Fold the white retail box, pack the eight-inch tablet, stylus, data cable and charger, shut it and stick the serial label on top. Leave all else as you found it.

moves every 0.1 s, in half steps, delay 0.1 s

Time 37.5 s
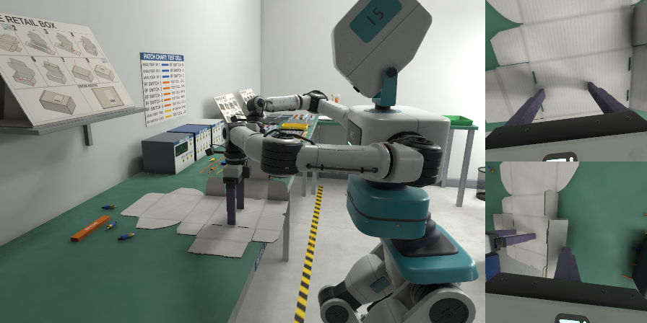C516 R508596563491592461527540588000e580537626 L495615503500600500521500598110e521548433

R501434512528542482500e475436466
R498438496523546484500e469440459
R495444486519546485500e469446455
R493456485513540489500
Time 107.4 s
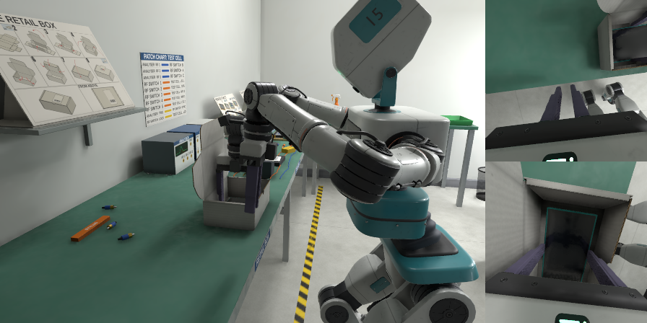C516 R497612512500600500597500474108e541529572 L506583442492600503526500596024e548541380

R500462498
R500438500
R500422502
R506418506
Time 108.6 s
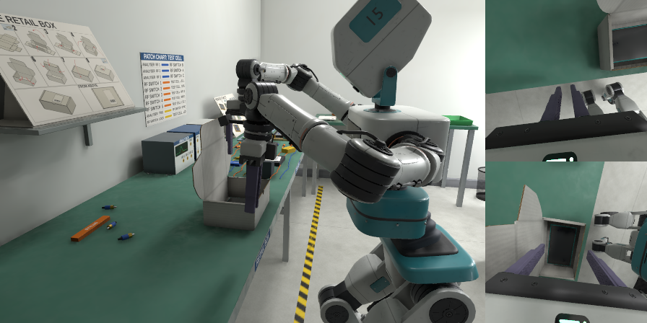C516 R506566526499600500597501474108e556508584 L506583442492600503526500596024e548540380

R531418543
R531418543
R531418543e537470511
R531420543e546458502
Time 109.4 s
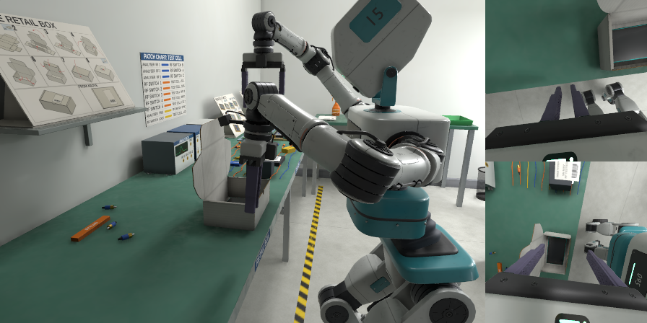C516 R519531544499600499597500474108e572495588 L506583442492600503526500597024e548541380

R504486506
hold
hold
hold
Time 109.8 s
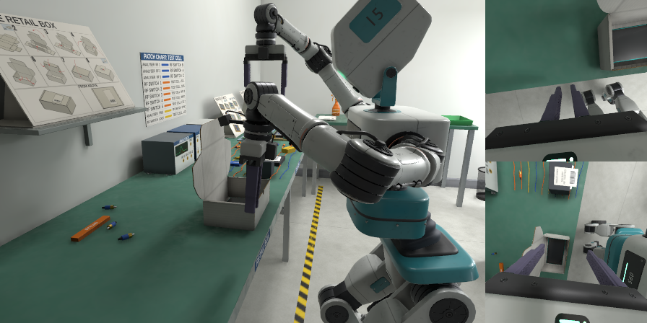C516 R520528545500600500597500474108e573494587 L506583442492600503526500597024e548541380

hold
B500500501
B498500506
B495500515
B492500526
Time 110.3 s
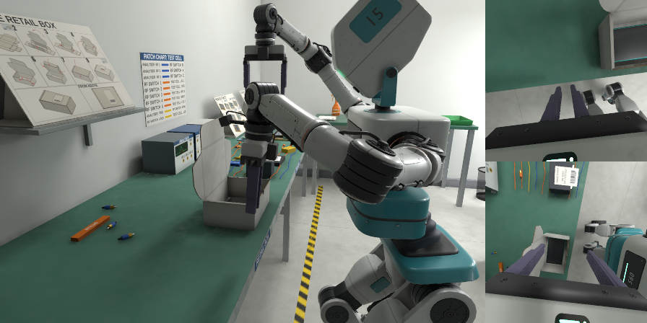C516 R520528544500600500597500475108e572494587 L507584441492600502525500597024e549541379

L502500498 B488500536
B485499546
L502500498 B482499555
R500500498500498500500 B480499563
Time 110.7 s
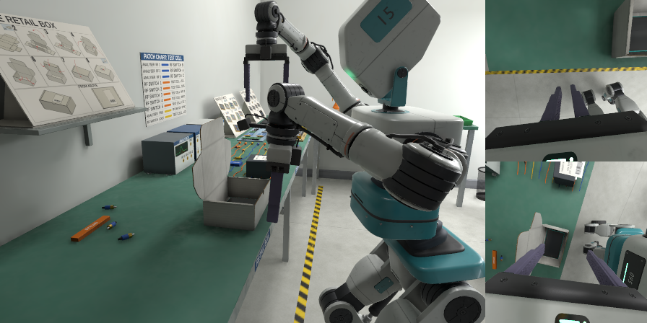C516 R520528532500600500599500487108e568495581 L520584428492600501513500599024e567541372

L500500498 B478499568
L500500498500498500500 B476498573
B475498577
B475498579
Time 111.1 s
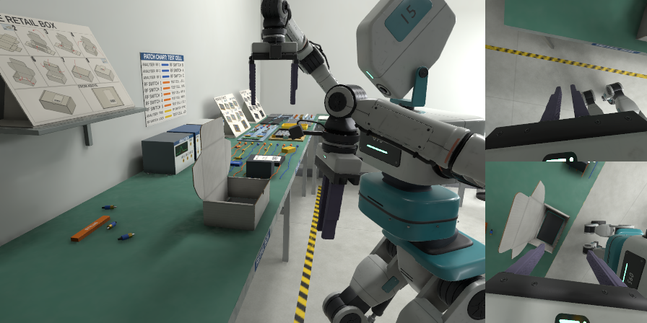C516 R525528510500600500600500509108e561495569 L547584408492600500491500600024e603541364

B475498579
B475498577
B476498574
B478499570
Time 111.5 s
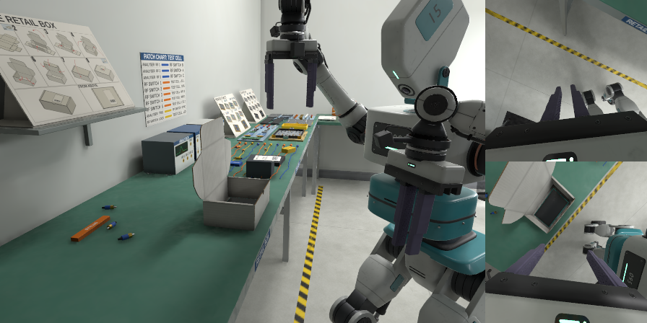C516 R535528487500600500595500533108e556495553 L580584394492600498468499595024e646541364

B479499565
B481499558
B484499550
B487499540
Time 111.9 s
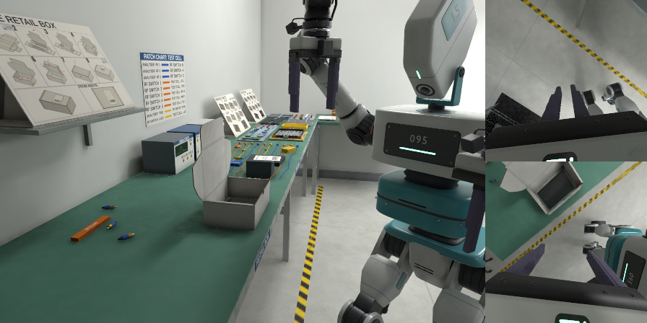C516 R547528472500600500587500550108e555495539 L609584388492600496450499587024e681541372

L498500500 B491500530
R498500502 B494500520
R498500502 L498500500 B497500509
L496500502500502500500 B503500498
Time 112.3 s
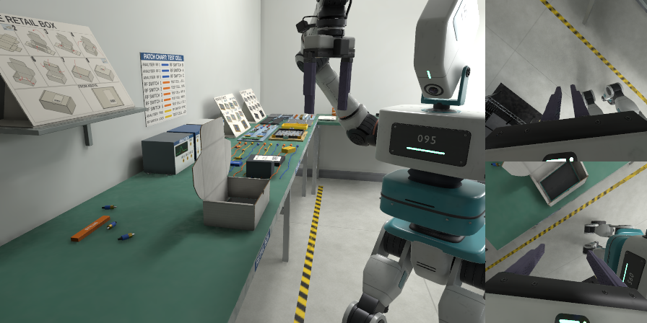C516 R553528465500600500582500557108e556495533 L622583387493600496443499582024e697541379

L498500502 B512500488
B522500479
R496502500500502500500 L496502498 B532499470
B541499461
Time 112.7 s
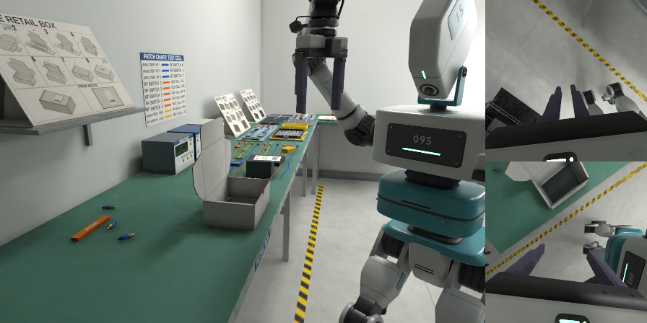C516 R547528466500600500585500553108e553495533 L611583385492600496448499585024e689541374

B548498454
B555497448
B560497443
L498500502 B564497438
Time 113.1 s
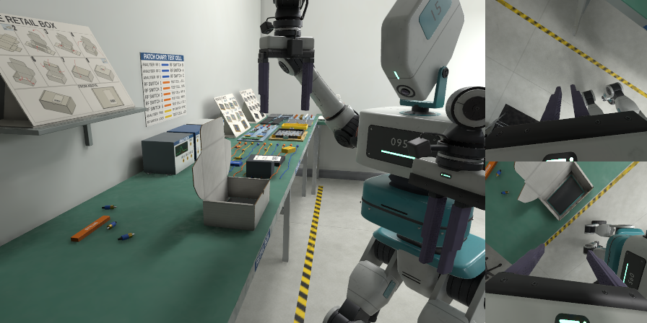C516 R524528469499600500592501540108e541495534 L576583379492600497461499592024e655541358

B566496436
R500500502 B568495435
B567496435
B565496437
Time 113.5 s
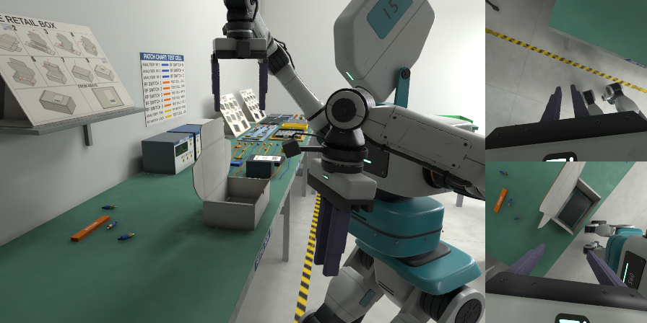C516 R495528478500600500598500521108e525495538 L529583379492600499480499598024e603541344

B562496440
B557497445
B551498451
B544498458
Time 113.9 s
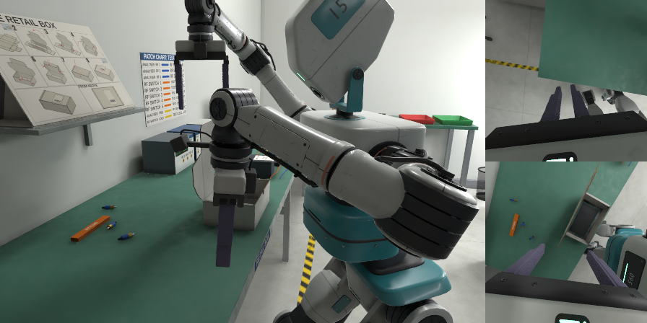C516 R471528490500600500600500503108e511495545 L487584388492600500497499600024e552541340

B535499466
L502500500 B526499474
R504498498500500500500 B517500483
R502498496 L502500498 B507500492
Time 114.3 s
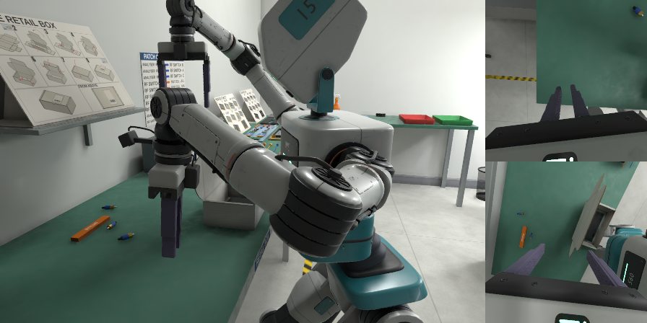C516 R460528499500600500600500494108e504495550 L466584395492600501507500600024e521541342

B501500494
B499500485
R500500502 B500500472
R498502504 B500500460
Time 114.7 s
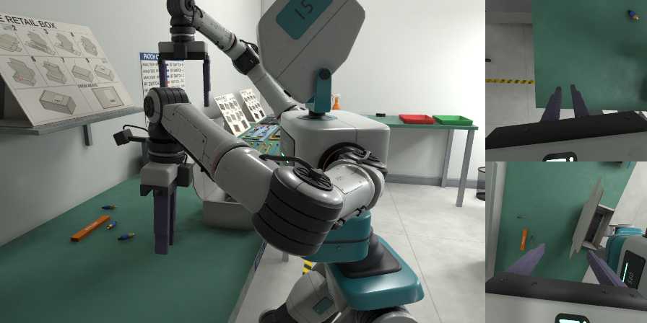C516 R461528502500600500599500490108e505495551 L462584399491600502511499599024e516541343

B501500450
R502500502 L500498502 B501500441
B500500434
B500500428
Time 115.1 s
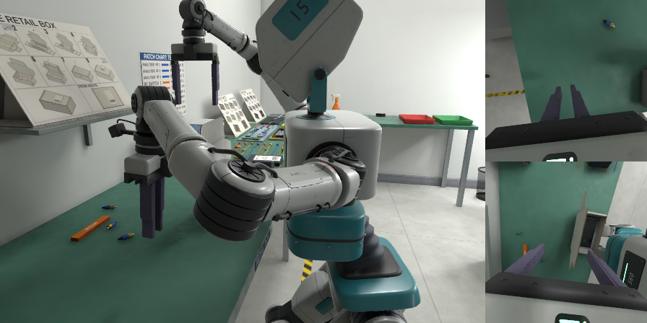C516 R467528519500600500597500474108e517495560 L452584416492600503526499596024e498541352

B500500425
B500501423
B500500424
L500500500 B500500426
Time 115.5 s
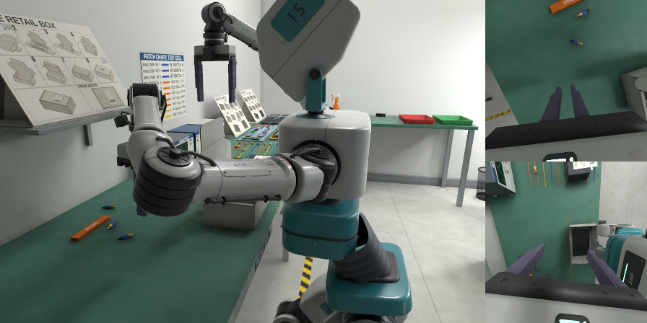C516 R481528540500600500588500453108e539495568 L443583443493600504548499588024e473541370

B500500430
B500500437
B500500445
B500500454
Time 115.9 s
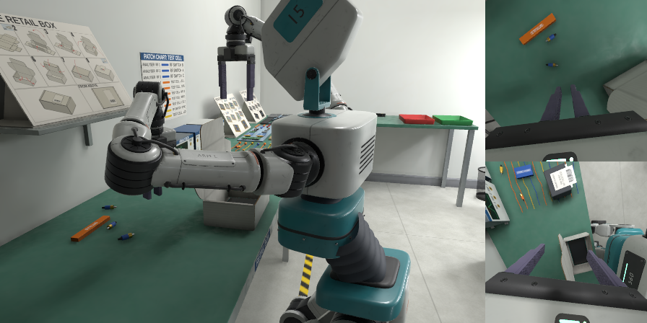C516 R497528556500600500577500436108e561495572 L440583469494600506565500576024e454541392

L500500498 B500500465
B500500477
B500500489
R498500498 L500500498
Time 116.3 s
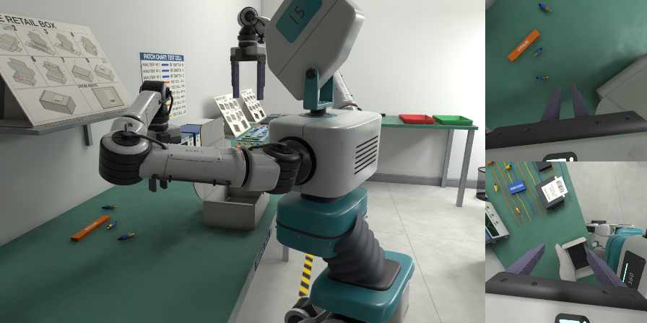C516 R506528562500600500570500429108e572495571 L441583480494600506572500570024e446541404

hold
R498500500
hold
hold
hold
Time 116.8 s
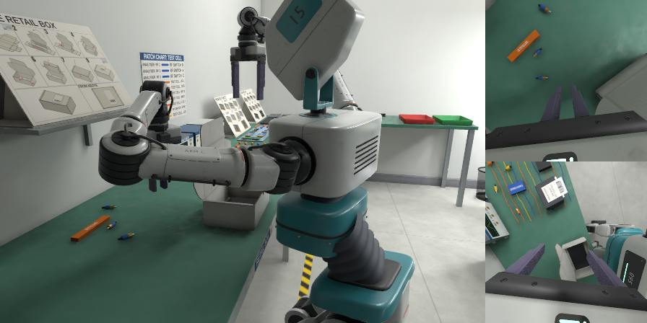C516 R505528562500600500570500429108e572495571 L441583480494600507572499570024e446541404

L486474499506482494521
L472446500513462489500
L462426499517450487500
L458422501517446485500
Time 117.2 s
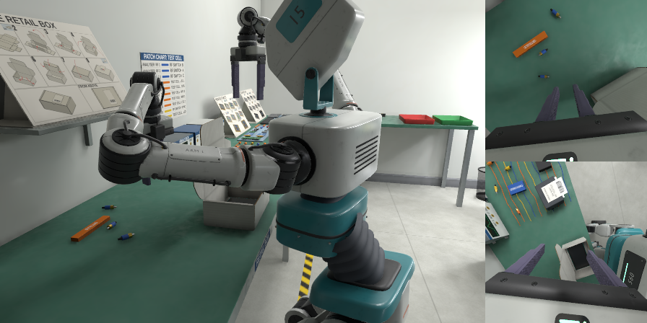C516 R505528562500600500570500429108e572495571 L437576480498599512557491581044e446540404

L456432498517442483500
L458454497518442481500
L465500489518442479500
L471544486516444477500
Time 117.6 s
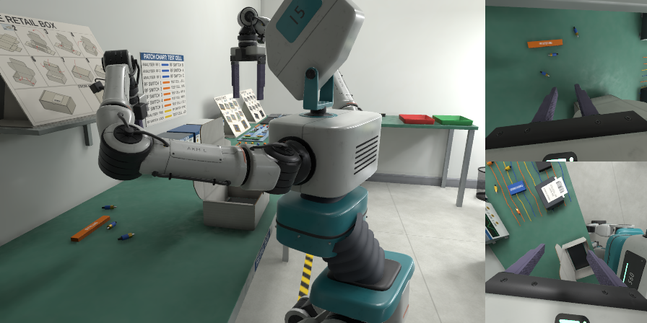C516 R505528562500600500570500429108e572495571 L428563479503597526516474595045e447537402

L473574482516444475500
L474584480516446473500e527538434
L476588478514446471500
L478590480512446471500
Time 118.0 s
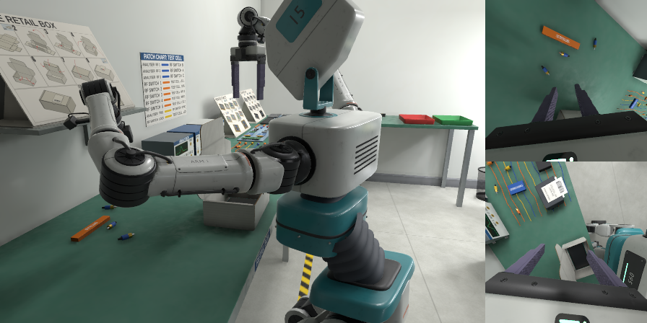C516 R505528562500600500570500429108e572495571 L422579475507592539470465588045e452545390

L476592480513448469500
L474586480513450465500
L463572481511452465500
L451554486511454467500
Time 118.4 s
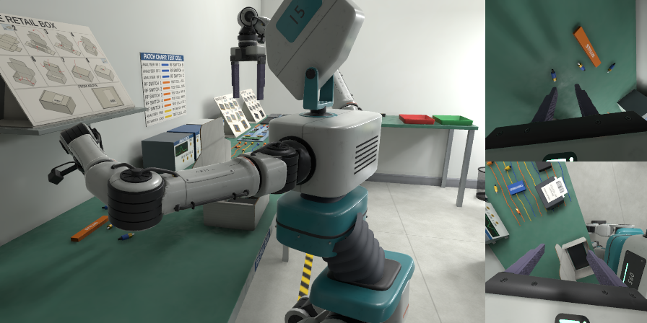C516 R505528562500600500570500429108e572495571 L417599471512585551430470565045e458552381

L430528492509458469500
L414508495507464468500
L408496499506468470500
L410492501506470474500
